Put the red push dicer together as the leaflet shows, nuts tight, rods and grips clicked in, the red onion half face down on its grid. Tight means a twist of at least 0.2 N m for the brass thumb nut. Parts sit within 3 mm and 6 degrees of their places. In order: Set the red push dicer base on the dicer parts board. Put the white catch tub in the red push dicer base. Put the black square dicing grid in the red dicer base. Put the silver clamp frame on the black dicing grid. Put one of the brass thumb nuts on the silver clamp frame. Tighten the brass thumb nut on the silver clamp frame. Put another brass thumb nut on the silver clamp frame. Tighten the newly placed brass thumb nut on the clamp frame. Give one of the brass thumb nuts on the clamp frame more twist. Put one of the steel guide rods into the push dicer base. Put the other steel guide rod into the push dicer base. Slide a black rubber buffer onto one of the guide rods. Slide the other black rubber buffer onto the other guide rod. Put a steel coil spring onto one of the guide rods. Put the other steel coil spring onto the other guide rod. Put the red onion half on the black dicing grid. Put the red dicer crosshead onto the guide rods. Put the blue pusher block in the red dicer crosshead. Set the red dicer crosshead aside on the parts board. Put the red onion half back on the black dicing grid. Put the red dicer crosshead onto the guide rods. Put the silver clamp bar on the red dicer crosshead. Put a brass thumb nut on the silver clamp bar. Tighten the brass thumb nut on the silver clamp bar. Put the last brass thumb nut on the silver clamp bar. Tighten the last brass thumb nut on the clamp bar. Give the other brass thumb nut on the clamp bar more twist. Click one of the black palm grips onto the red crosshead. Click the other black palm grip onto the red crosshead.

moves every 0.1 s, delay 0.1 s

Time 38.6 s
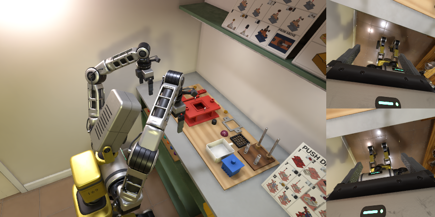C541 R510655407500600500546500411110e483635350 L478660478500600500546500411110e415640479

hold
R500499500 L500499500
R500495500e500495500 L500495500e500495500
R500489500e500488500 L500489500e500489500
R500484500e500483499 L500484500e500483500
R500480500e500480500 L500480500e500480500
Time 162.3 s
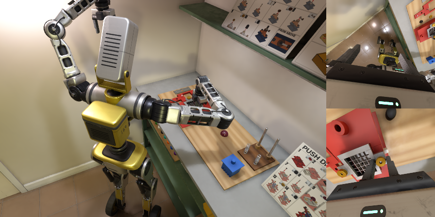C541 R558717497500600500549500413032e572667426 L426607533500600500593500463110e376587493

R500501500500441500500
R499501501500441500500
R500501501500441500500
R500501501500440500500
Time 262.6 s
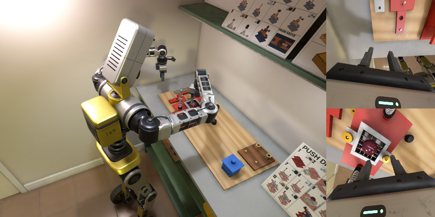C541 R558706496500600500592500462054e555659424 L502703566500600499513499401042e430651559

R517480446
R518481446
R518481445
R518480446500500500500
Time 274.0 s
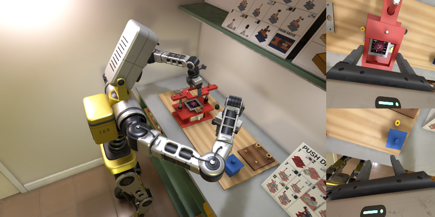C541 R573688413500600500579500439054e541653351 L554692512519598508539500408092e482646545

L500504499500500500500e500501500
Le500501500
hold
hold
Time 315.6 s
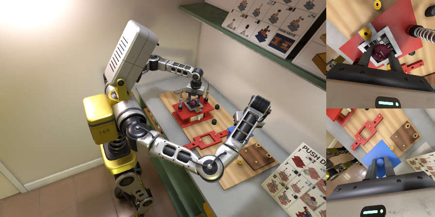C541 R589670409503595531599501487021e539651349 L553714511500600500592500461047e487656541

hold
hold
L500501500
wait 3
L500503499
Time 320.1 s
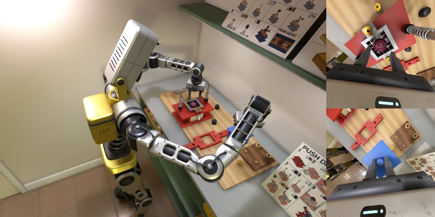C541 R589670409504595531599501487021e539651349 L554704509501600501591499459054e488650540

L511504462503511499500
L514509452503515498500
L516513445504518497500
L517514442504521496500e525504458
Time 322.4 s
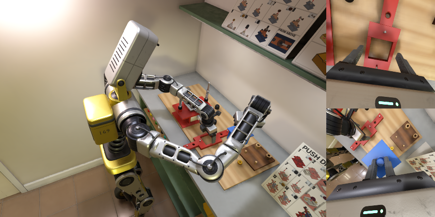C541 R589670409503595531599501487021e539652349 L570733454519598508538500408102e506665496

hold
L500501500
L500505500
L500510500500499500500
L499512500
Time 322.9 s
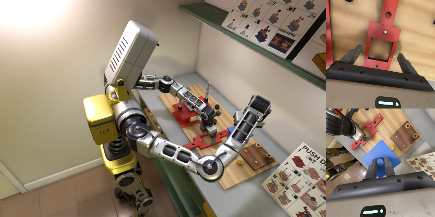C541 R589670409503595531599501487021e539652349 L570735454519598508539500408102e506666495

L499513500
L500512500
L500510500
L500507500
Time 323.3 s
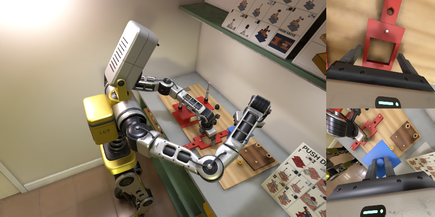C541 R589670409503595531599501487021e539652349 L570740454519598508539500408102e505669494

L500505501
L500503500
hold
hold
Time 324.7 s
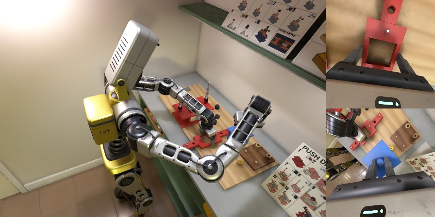C541 R589670409503595531599501487021e539652349 L570737454519598508539500408092e506665495

L499459502
L497457508
L495459516
Re500499500 L493462524e495477528
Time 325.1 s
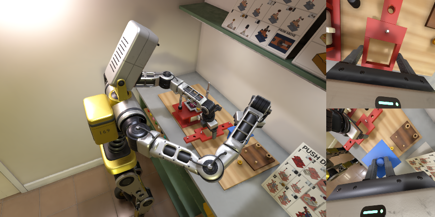C541 R589670409503595531599501487021e539652349 L569720457519598508539500408092e506657502

L491467530e492478533
L490469533e490480533
L490470534e488483532
L490471534e487486530
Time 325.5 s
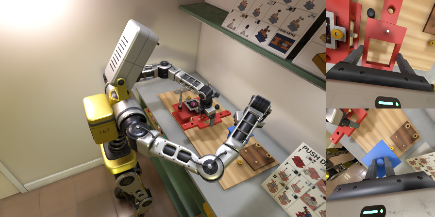C541 R589671409503595531599501487021e539652349 L565707470519598508539500408092e502648516

L490470534e486484528
L489471534
L490470534
L490471533
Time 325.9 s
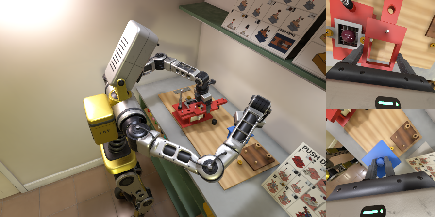C541 R589670409503595531599501487021e539651349 L561695484519598508539500408092e495643529

L490471533
L489471533
L489471533500499500500
L491474531e482488516
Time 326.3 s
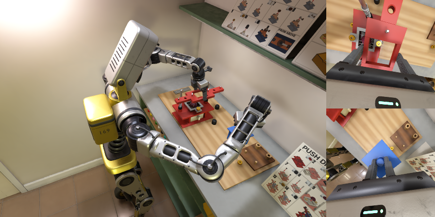C541 R589670409503595531599501487021e539651349 L557683499519598508539500408092e487638538

L492478527e484489513
L493486522e487495511
L495496515e492501508
L497502509e495502505
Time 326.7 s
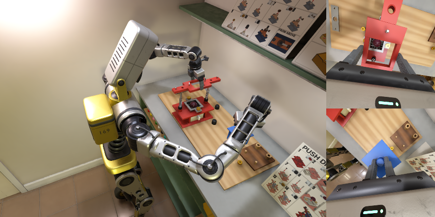C541 R589670409503595531599501487021e539651349 L554676510519598508540500408092e482636542

Le498501502
hold
L499498499
hold
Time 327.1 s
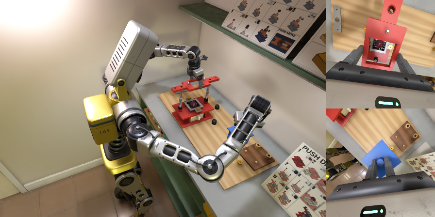C541 R589670409503595531599501487021e539651349 L553677511519598508540500408092e482637543

L500500500
L500502499
L500504499
L500504499
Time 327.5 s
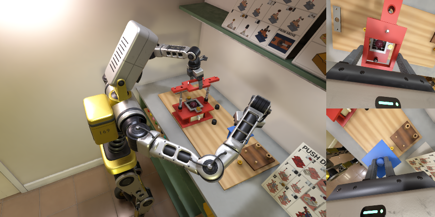C541 R589670409503595531599501487021e539651349 L553678511519598508540500408092e482637543

L500504500
L499505500
L499504500
hold
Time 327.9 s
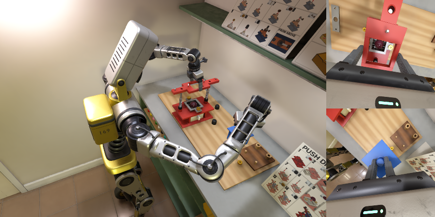C541 R589670409503595531599501487021e539651349 L553681511519598508540500408092e482639543

hold
hold
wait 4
L499506499
L499515499
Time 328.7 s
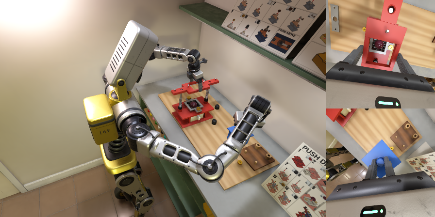C541 R589670409503595531599501487021e539651349 L553683511519598508540500408092e482639544

L499519500
L500517500e499505502
L500514500
L499510500
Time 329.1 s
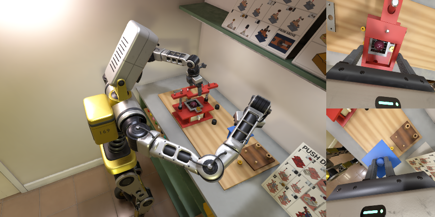C541 R589670409503595531599501487021e539651349 L554691511519598508540500408092e482643545

L499506500
L499503500
hold
hold
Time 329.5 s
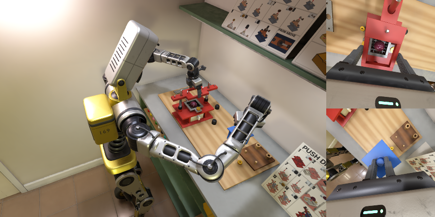C541 R589670409503595531599501487021e539651349 L553694511519598508540500408092e482644545

L500499499
hold
L500500499500500500514
L500501500500500500512
L499501500
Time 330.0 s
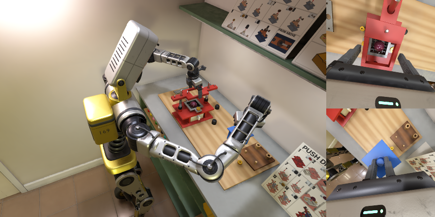C541 R589670409503595531599501487021e539651349 L554693511520598509540500408104e482644545

hold
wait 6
L500500501
hold
hold
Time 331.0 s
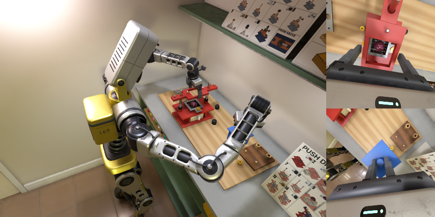C541 R589670409503595531599501487021e539651349 L553694511519598509540500408104e482644545

hold
R496499512 L500488500
R491498525 L500476501
R487497537 L497475507500502499500
R484497545 L492483515501504498500
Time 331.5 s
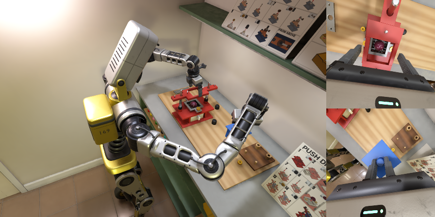C541 R586670416504595531599501487021e542651353 L553687512520598508539500408104e481641545

R482497552 L487492527502509495500
R481497556 L483498538502515491500e459505529
R480496558 L479501547502521486500e441511535
R480496558 L477502551503525483500
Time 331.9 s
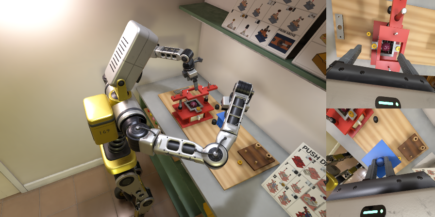C541 R579669439503595531599501487021e547650368 L547684525531595507523499403104e463643557

R480496557e507491540 L477508548502525485500
R480497556e505490543 L480515542500521488500
R481497556e502491545 L486527529500513492500
R480497557e499493549 L492536517500505496500
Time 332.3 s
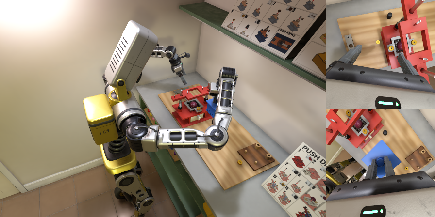C541 R570668463503595531599501487021e550646387 L538689544551586494490499400104e440651564

R481497557e495491550 L497535507
R481497557e491489550 L499525502
R480498556 L499514500
R481499555
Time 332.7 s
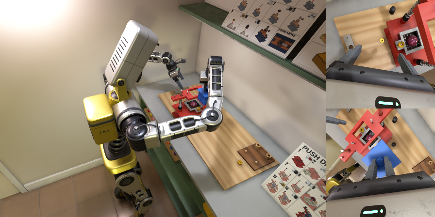C541 R562667488503595530599501487021e546642409 L537702547552585493488500401104e437654564

R483500549
R486502542
R490505530 L500499499
R494508518
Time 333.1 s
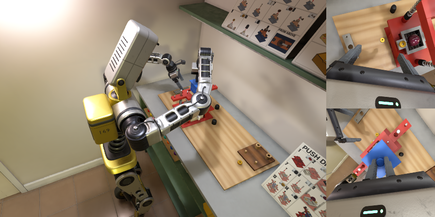C541 R554668509503595531599501487021e538640427 L537702547552585493488500401104e437655564

R498506508
hold
hold
hold
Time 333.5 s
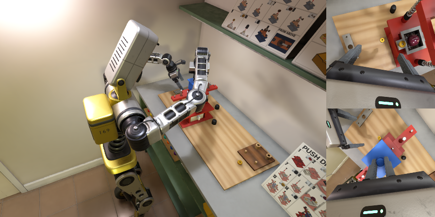C541 R553670512504595531599501487021e537641428 L537702547552585493488500401104e437654564

hold
hold
hold
R501499499
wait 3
R498500500501499499500
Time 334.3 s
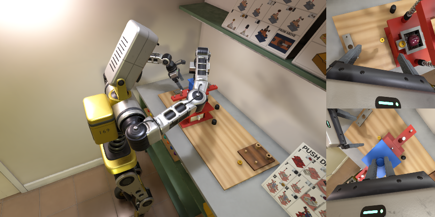C541 R554670512504595531599501487021e537641428 L537702547552585493488500401104e437654564

R497501499
R498504499
R500506500
R500506500
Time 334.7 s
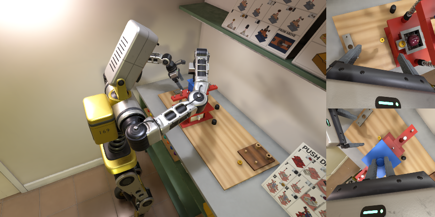C541 R553672512504595532599500488021e538643427 L537702547552585493488500401104e437654564

R500506500
R499507500
R499507500
R500504500
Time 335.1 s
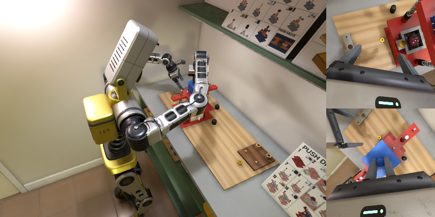C541 R553675512504595532599500488021e538645426 L537702547552585493488500401104e437654564

hold
hold
hold
R500510500
R500521500e503509496
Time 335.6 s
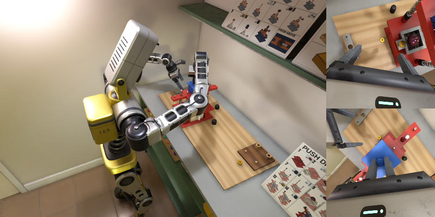C541 R553676512504595532599500488021e539646426 L537702547552585493488500401104e437654564

R500524500
R500519500
R500515499
R500512499
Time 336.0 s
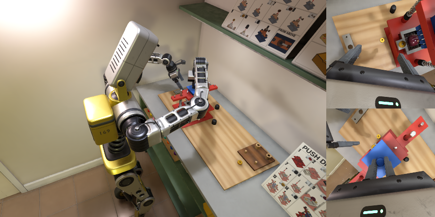C541 R553685512504595532599500488021e540650425 L537702547552585493488500401104e437655564

R500507500
R499504500
hold
R500500500
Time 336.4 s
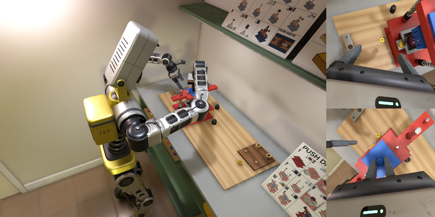C541 R553688512504595532599500488021e540652424 L537702547552585493488500401104e437655564

hold
hold
R500501500500500500519
hold
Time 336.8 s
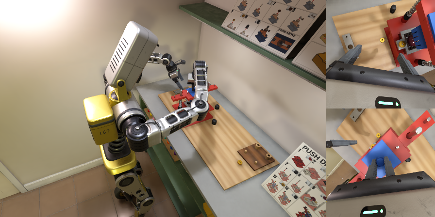C541 R553688512504595531599500488026e540652425 L537702547552585493488500401104e437655564

hold
hold
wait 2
R500487500 L502509511500497502460
R501477499 L504519523500493505460
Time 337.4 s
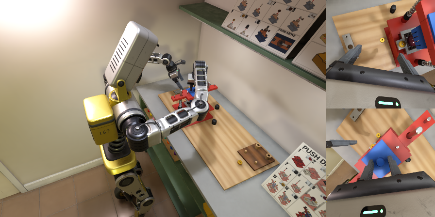C541 R553688511504595531599500488040e540651425 L537703547552585494488500401099e438656564

R503479492 L506528534500487509473
R507490482 L507534541500482511500e525502497
R513501469498503500500 L507540546499478514500
R517509458496505501500e516505465 L507540548499476515500
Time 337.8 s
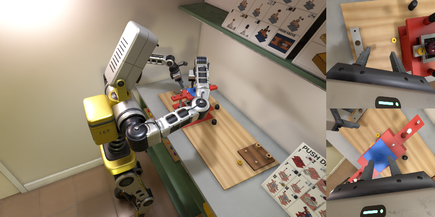C541 R555681506504595531599500487040e543649419 L540716563539592503510499400056e448658562

R520513449495508501500e517504458 L506539544498479513500
R522515443494510501500 L505535537498483510500e536516485
R522516441494511502500 L504528526499489506500
R522516441493511503500e507507456 L503522516499494503500
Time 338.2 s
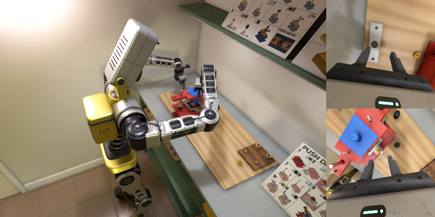C541 R564687484507597523597499475040e549653399 L542732580520598508538500407056e464664557

R522514441493511503500 L502510509
R522514440493512503500
R522515440493512503500
R522515441493512503500
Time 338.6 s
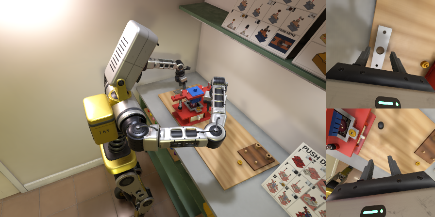C541 R573693458506599513591500458040e550655381 L543736583519598508541499409056e466665555

R522515441493511503500
R521514442494510503500e494500467
R519513448495509503500
R517511455496507502500
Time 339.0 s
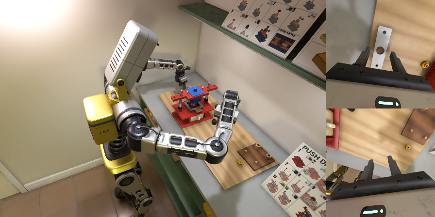C541 R583700432503600503583500444040e547656367 L543736583519598508541500409056e466665555

R513509465498504502500
R510506475499502501500
R505503488
R501501497
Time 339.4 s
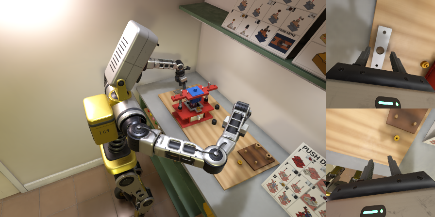C541 R588703419500600501580500440040e545658361 L543736583519598508541500409056e466665555

R500500500
hold
hold
L500504499
L501508499
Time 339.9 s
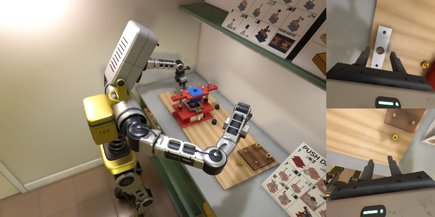C541 R588703419500600500580500440040e545658361 L543736583519598508541500409056e466665555

L501510500
L500510500
L499510500
L500508501
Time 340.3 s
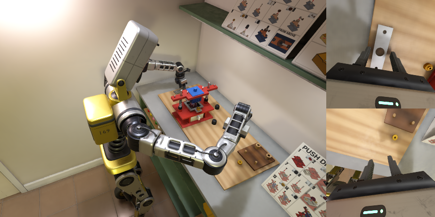C541 R588703419500600500580500440040e545658361 L543741583519598508541500409056e467668554

L501505501
L500504500
L500502499
hold
